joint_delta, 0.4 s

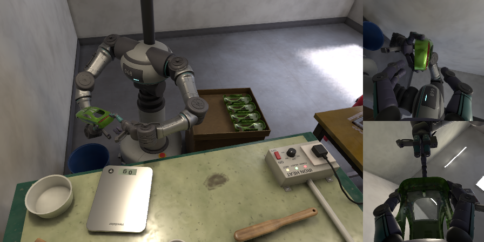R joints 74 3 57 56 77 -90 112, 378 72 806, 6 65 76, -100 9 0, 64, tips 0 -38 96, 8 37 96, -8 38 97. L joints 75 52 110 79 153 73 -79, 380 125 828, -8 -97 -24, -3 -24 97, 54, tips 0 33 96, 8 -33 96, -8 -32 96. Torso joints 104. Camera 819 663 1491, -62 -35 -70, -52 85 3

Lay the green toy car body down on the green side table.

R511512490521498520495485t500538492i500473497m500466496 L523482501479477532469514t500508500i500492500m500492500
